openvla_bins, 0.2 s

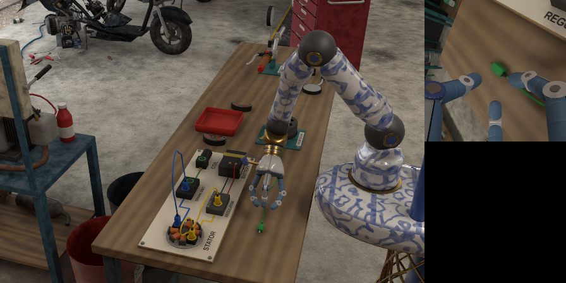R 162 190 1532, -17 97 -16, 19 19 96, 41, tips 0 -29 147, 25 14 146, -24 14 147. Base. Camera 1857, 0 -86 -51

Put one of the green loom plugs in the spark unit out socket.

127 132 126 128 128 128 59 128 130 128 126 127 128 130 127 127 128 128 128
